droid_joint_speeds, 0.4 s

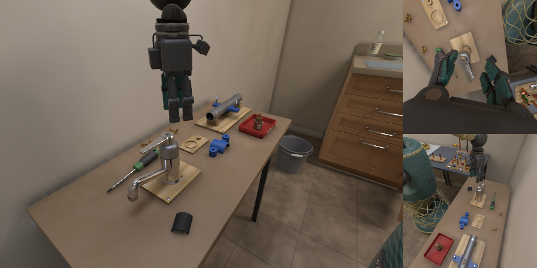R joints 159 9 33 105 -21 -63 165, 636 -11 1018, 1 0 -100, -81 58 -1, 61. Torso joints 417. Camera 351 297 1199, 49 -70 -52, -82 -58 0

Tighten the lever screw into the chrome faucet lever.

[0.08, 0.03, 0.02, 0.06, 0.02, -0.04, 0.02, 0.46, 0.000]
